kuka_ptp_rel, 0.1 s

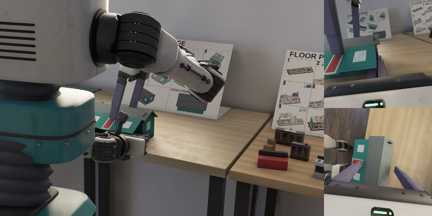R joints 61 23 -54 88 69 -97 152, 511 -71 92, 4 26 -97, 99 -16 -1, 128. L joints 23 -7 -83 77 -57 -71 89, 477 -150 17, 97 -16 -19, -17 -99 0, 2. Torso joints 354. Base. Camera -832 -496 501, 94 21 -27, 23 -97 4

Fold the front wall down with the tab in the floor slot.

L: GRIP(13.2)
